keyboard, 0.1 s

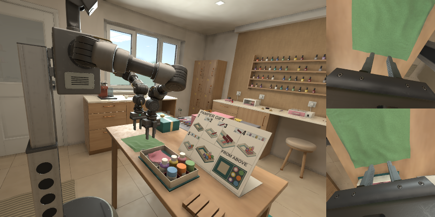R -52 393 874, 0 100 0, 79 0 61, 37. L -158 393 1014, 0 100 0, -79 0 -61, 36. Base. Camera 466, 2 22 97, 100 -8 0

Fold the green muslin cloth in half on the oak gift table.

R> a1 f12 q1 L> a1 f11 s2 q1
